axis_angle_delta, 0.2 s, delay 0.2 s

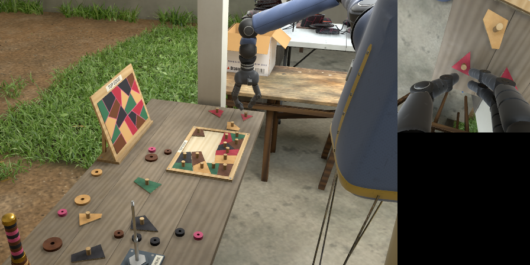R 464 -810 59, -1 0 -100, 98 18 -1, 19, tips 0 -22 177, 15 20 178, -15 20 178. Base. Camera 358 1130 966, 15 -87 -48, -99 -17 0

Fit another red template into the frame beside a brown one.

position: -0.4 1.1 -2.7; rotation: 0.62 -0.71 -0.34 0.1; gripper: 0.8; thumb: 0.0 0.7 0.0; index: 0.0 -0.5 0.0; middle: 0.0 -0.4 0.0
base: 0.0 0.0 0.0
